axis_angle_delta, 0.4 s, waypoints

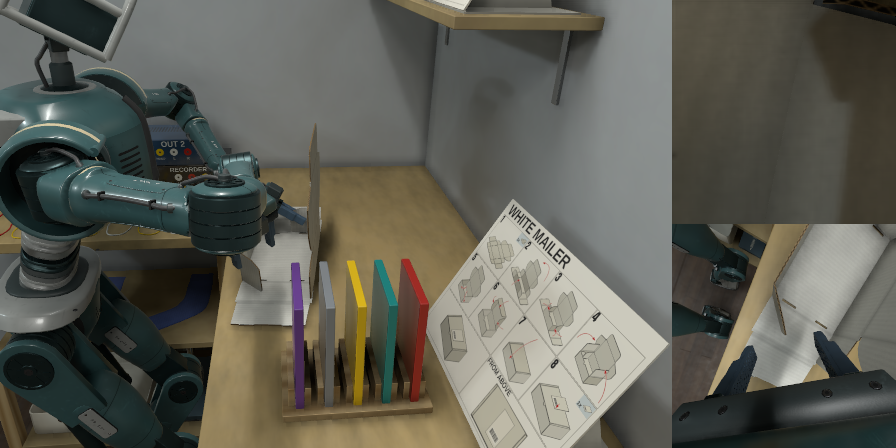R 339 -65 117, 10 30 -95, 83 50 25, 74. L 477 218 44, 84 -28 -47, 31 95 -1, 2. Base. Camera 294 -1061 664, 19 88 -44, 98 -20 2

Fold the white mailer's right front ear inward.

right position: 3.2 -5.4 -2.1; rotation: 0.49 0.22 -0.84 27.9; gripper: 10.8
left position: 0.0 0.0 -0.3; rotation: -0.40 -0.82 0.40 1.4; gripper: 0.0
base: 0.0 0.0 0.0
